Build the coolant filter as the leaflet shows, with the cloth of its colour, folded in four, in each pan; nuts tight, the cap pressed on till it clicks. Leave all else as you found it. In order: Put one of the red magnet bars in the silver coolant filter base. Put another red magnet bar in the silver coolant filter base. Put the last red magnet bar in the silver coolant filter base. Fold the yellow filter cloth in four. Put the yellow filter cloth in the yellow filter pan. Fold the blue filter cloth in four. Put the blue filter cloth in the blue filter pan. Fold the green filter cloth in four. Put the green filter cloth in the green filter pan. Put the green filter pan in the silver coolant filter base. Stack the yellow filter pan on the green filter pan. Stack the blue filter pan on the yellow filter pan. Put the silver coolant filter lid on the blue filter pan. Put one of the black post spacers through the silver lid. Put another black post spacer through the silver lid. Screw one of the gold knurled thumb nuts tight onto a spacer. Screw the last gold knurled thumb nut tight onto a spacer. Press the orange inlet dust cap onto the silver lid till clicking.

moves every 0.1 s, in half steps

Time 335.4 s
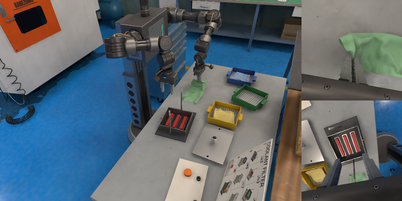C539 R507689495500600500413500549048e449607482 L571747595500600500446500416004e598642637

L502498499
L499484496e496482495
L498470494
L498460494
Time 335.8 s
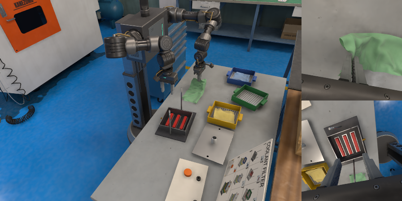C539 R507689495500600500413500549048e449607482 L571743594500600500445500416004e597639637

L498458494
L498458494
L498458492
L499458492
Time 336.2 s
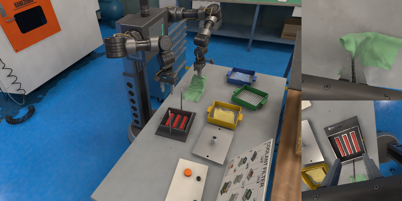C539 R507689495500600500413500549048e449607482 L570734592500600500446500416004e597633637

L498456492
L498458494
L498458494
L498462494
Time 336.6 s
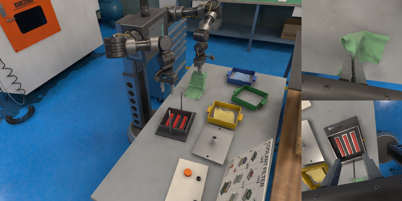C539 R507689495500600500413500549048e449607482 L570725591500600500446500416004e596626637

L498468494
L499482496
hold
hold
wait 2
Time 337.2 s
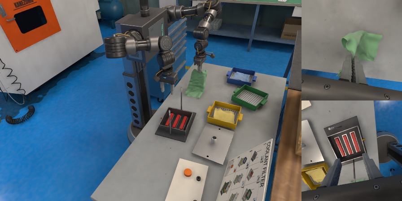C539 R507689495500600500413500549048e449607482 L570722590500600500446500416004e596623638

L500496500
L502484499e497482503
L503470497e492470502
L505458496
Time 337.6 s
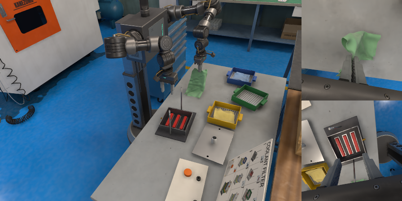C539 R507689495500600500413500549048e449607482 L570720590500600500446500416004e595620638

L504452494
L507450496
L506450494
L508450491
